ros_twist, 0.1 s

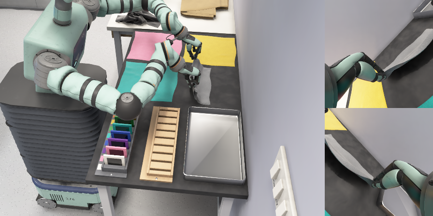R 608 -54 81, 11 0 -99, 99 0 11, 0, tips 12 31 106, 14 42 105, 6 38 53. L 609 140 82, 11 0 -99, -99 -1 -11, 0, tips 12 -30 106, 14 -42 105, 6 -38 53. Base. Camera 597 -1111 973, -8 71 -70, 99 10 0

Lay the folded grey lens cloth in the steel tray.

right_twist: {linear: {x: 0.057, y: -0.003, z: 0.086}, angular: {x: 0.00, y: -0.05, z: 0.00}}
right_gripper: {position: 0.000}
right_thumb: {thumb_x: 0.000, thumb_y: 0.000, thumb_z: 0.000}
right_index: {index_x: 0.000, index_y: 0.000, index_z: 0.000}
right_middle: {middle_x: 0.000, middle_y: 0.000, middle_z: 0.000}
left_twist: {linear: {x: 0.061, y: -0.007, z: 0.092}, angular: {x: 0.01, y: -0.08, z: -0.01}}
left_gripper: {position: 0.000}
left_thumb: {thumb_x: 0.000, thumb_y: 0.000, thumb_z: 0.000}
left_index: {index_x: 0.000, index_y: 0.000, index_z: 0.000}
left_middle: {middle_x: 0.000, middle_y: 0.000, middle_z: 0.000}
cmd_vel: {linear: {x: 0.000, y: 0.000}, angular: {z: 0.00}}
